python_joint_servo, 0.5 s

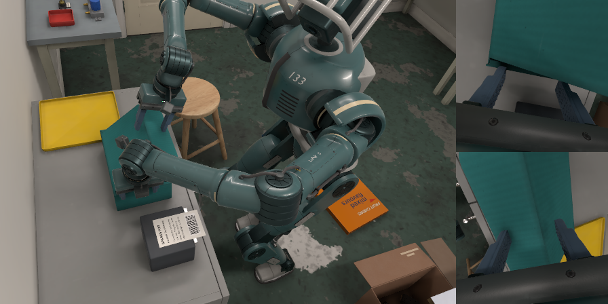R joints 111 19 -100 100 -90 80 -10, 476 -19 168, 33 1 -94, 94 1 33, 63. L joints 102 31 -109 80 -67 69 -47, 542 123 85, 1 -26 -96, -100 -2 0, 70. Torso joints 311. Base. Camera 590 692 906, -29 -59 -76, -94 33 11
right.servo_j([1.941, 0.326, -1.752, 1.744, -1.563, 1.390, -0.171])
right.gripper.move(0.063)
left.servo_j([1.774, 0.549, -1.900, 1.390, -1.163, 1.198, -0.815])
left.gripper.move(0.070)
torso.move(0.311)
base.move(0.000, 0.000, 0.000)

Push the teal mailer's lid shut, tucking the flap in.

right.servo_j([1.862, 0.278, -1.754, 1.535, -1.496, 1.398, -0.340])
right.gripper.move(0.062)
left.servo_j([1.762, 0.541, -1.913, 1.388, -1.177, 1.188, -0.806])
